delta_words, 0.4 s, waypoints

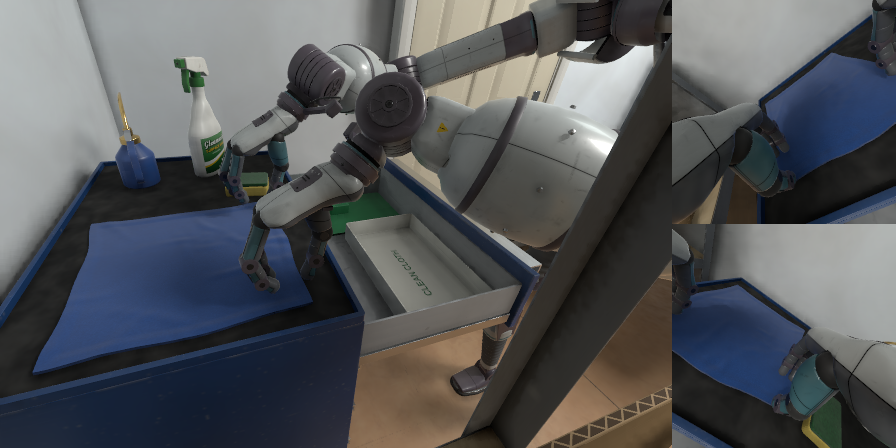R -145 298 580, -6 100 -3, -92 -7 -38, 36, tips 21 30 154, 30 86 155, 6 86 155. L -53 307 355, -5 99 -9, 92 8 37, 35, tips 21 -30 153, 30 -85 155, 6 -85 154. Base. Camera 507, 3 53 85, 100 -5 0

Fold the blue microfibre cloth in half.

R left 4 down 17 tipleft 1 open 1t500500500 L left 1 down 6 tipaway 0 close 1t500500500i500500500m501500500 B500500500
